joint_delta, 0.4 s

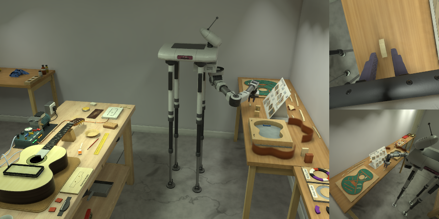R joints 65 80 -90 134 -87 76 -24, 583 102 58, -2 41 -91, 100 3 -1, 30. Torso joints 685. Base. Camera 349 -2731 1256, -19 88 -43, 98 21 -1

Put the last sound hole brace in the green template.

R485478445501437472523500 B500500500
